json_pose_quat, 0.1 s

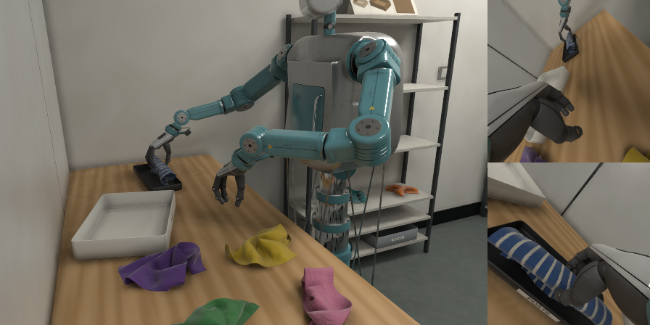R 551 -486 69, 5 0 -100, 100 8 5, 39, tips 15 21 124, 22 75 125, 4 75 125. L 452 131 112, 0 0 -100, -50 87 0, 33, tips 15 -23 124, 21 -71 126, 4 -71 125. Base. Camera 800 1097 532, -36 -89 -29, -92 38 -2
{"right": {"position": [0.551, -0.486, 0.069], "rotation": [0.017, 0.679, 0.733, 0.017], "gripper": 0.039, "thumb": [0.015, 0.021, 0.124], "index": [0.022, 0.075, 0.125], "middle": [0.004, 0.075, 0.125]}, "left": {"position": [0.452, 0.131, 0.112], "rotation": [0.002, 0.257, -0.966, 0.000], "gripper": 0.033, "thumb": [0.015, -0.023, 0.124], "index": [0.021, -0.071, 0.126], "middle": [0.004, -0.071, 0.125]}, "base": [0.000, 0.000, 0.000]}

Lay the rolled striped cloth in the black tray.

{"right": {"position": [0.561, -0.484, 0.062], "rotation": [0.014, 0.679, 0.734, 0.014], "gripper": 0.025, "thumb": [0.017, 0.043, 0.118], "index": [0.021, 0.059, 0.122], "middle": [0.004, 0.069, 0.124]}, "left": {"gripper": 0.034, "index": [0.021, -0.071, 0.125]}}
